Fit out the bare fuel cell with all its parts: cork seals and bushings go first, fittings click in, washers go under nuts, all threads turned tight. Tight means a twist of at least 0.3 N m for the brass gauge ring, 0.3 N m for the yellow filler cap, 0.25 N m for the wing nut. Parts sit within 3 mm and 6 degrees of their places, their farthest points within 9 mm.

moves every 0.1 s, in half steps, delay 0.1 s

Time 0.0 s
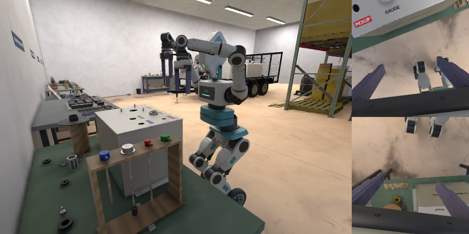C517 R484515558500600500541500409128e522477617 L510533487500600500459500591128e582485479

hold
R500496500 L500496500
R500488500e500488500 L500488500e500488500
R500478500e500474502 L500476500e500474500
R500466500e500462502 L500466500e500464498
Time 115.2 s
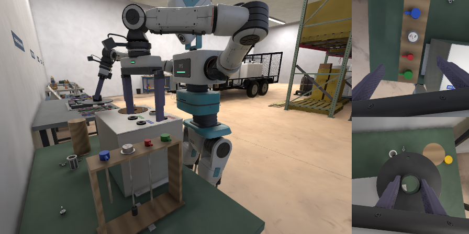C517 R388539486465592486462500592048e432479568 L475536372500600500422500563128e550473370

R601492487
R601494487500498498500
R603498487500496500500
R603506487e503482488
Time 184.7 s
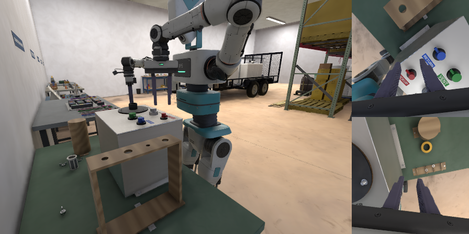C517 R423560528501600501470500595032e445491601 L487536418499600501401499489047e550461376

R484592552500484500500
R485594550500486502500
R487596548500486502500
R489596545500484502500
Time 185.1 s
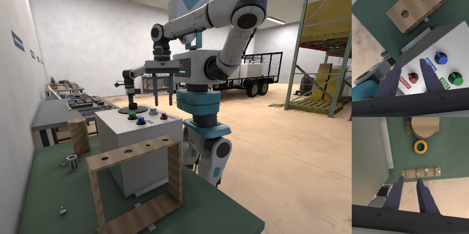C517 R419580540501600500460500591032e450498607 L487536416500600500401500489047e550461375

R489596544500484502500
R489596544500486500500e502514504
R489596544500486500500
R490592539498486502500
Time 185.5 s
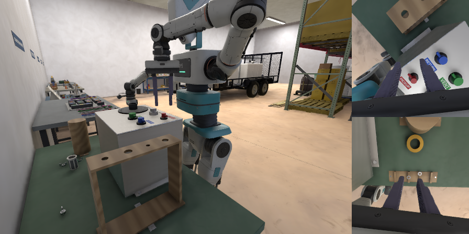C517 R416601550501600501449500586032e450502607 L487536416500600500401500489047e550461375

R492586537500486502500
R493566529500490502500
R494542519500494502500
R497520510
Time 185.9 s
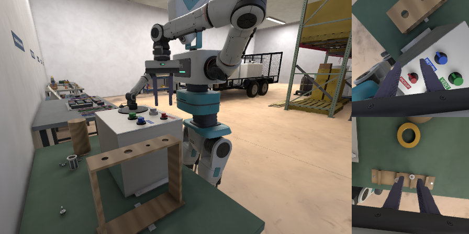C517 R415618557500600501442500581032e449506606 L487536416500600500401500489047e550461375

hold
hold
hold
hold
R500510498
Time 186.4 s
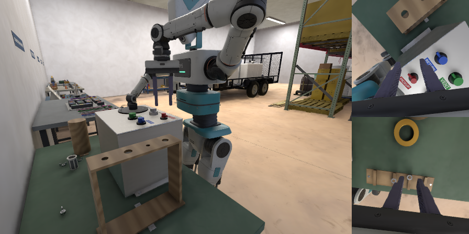C517 R415620557500600501441499581032e449507606 L487536416500600500401500489047e550461375

R502522498498500498500
R502528498
R500530500
R500528500
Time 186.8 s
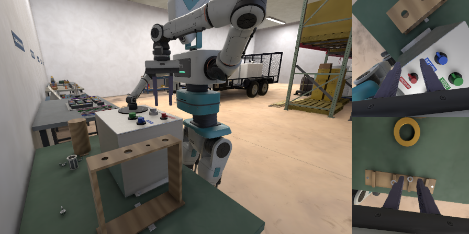C517 R415624557501600500441501581032e447509604 L487536416500600500401500489047e550461375

R500522500
hold
R500502498
hold
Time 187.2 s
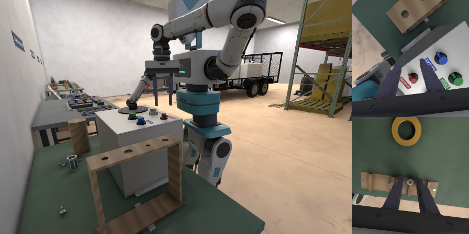C517 R415628557500600500441500581032e447510603 L487536416500600500401500489047e550461375

R500500500500500500496
hold
hold
hold
R500500500500500500496
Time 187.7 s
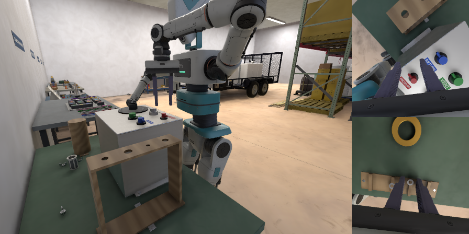C517 R415628557500600500441500581028e447510603 L487536416500600500401500489047e550461375

hold
R500500500500500500496
hold
R500500500500500500496
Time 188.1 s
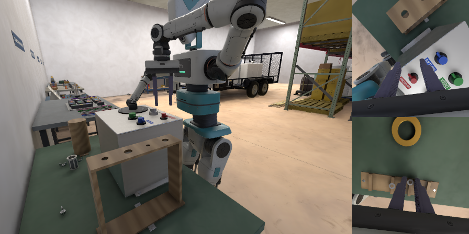C517 R415628557500600500441500581019e447510603 L487536416500600500401500489047e550461375

hold
R500500500500500500496
hold
R500500500500500500496
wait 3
R500484500
R502464498
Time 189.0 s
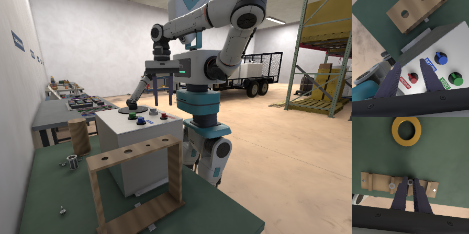C517 R415628557501600500441500581014e447509603 L487536416500600500401500489047e550461375

R502446496e514476519
R503432492e516474520
R506416483e519472522
R509406473
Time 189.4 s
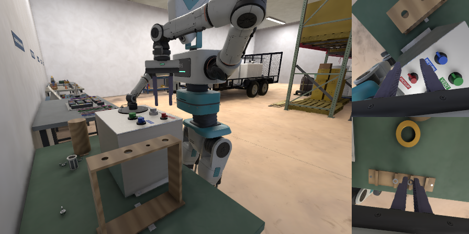C517 R415615556500600500441500581014e451504608 L487536416500600500401500489047e550461375

R512402464
R516402460
R517404456
R517406454
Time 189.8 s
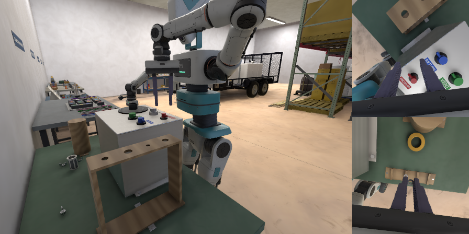C517 R418593548500600500441500581014e453500610 L487536416500600500401500489047e550461375

R517406452
R519408450e479470478
R520410447
R522412447
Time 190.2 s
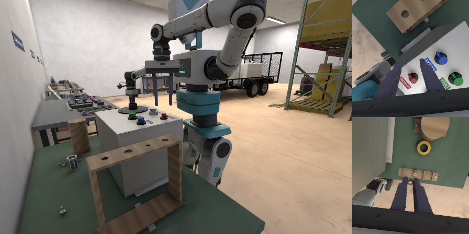C517 R422573537500600500441500581014e449494606 L487536416500600500401500489047e550461375

R526416443
R527418439
R535426434
R542436429
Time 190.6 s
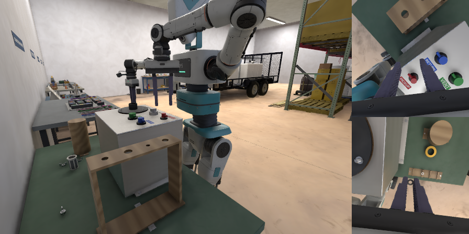C517 R428554524500600500441500581014e442487597 L487536416500600500401500489047e550461375

R550450422e468452429
R555464417e469454421
R561478417
R563492417
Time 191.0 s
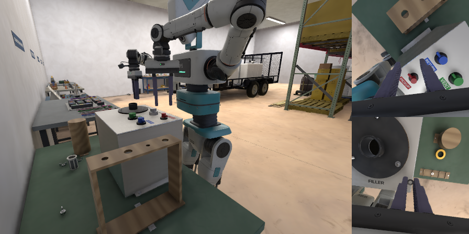C517 R440544507500600501441499581014e435478580 L487536416500600500401500489047e550461375

R559504413
R552514410
R536522407
R518524411e494498406
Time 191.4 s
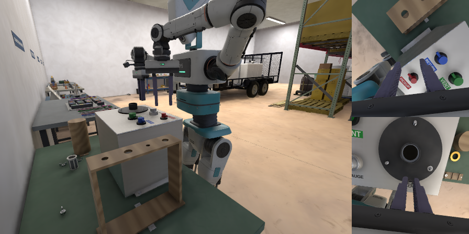C517 R452546488500600501441500581014e431475557 L487536416500600500401500489047e550461375

R505522433
R499514456
R498508478
R497502494500500500500
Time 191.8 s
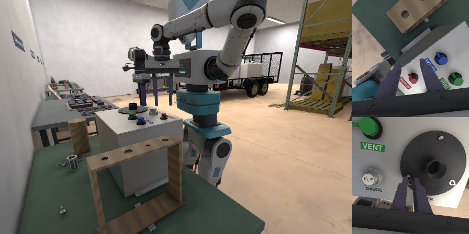C517 R454549475501600500441500581014e431475547 L487536416500600500401500489047e550461375

R498500500
hold
R500502500
R500508500
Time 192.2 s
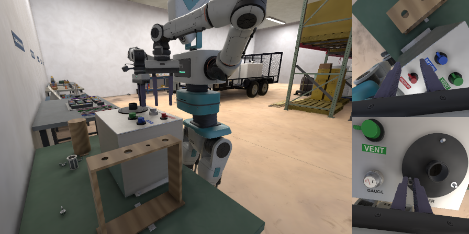C517 R453550475501600500441500581014e431476546 L487536416500600500401500489047e550461375

R500514500
R500516498498500500500
R500516498
R500516502
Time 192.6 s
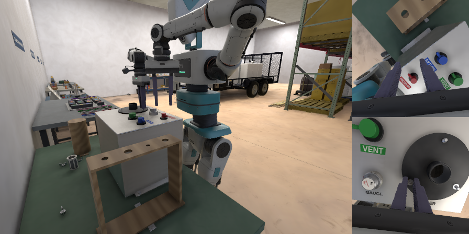C517 R453553475501600500441501581014e430477546 L487536416500600500401500489047e550461375

R500514502
R500508500
hold
hold
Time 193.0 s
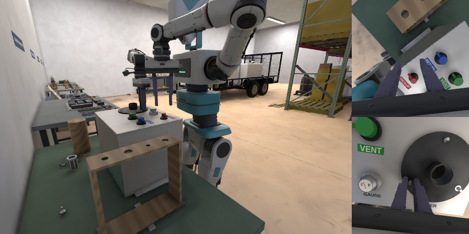C517 R453555475501600500441501581014e430478546 L487536416500600500401500489047e550461375

R500500500500500500515
hold
hold
hold
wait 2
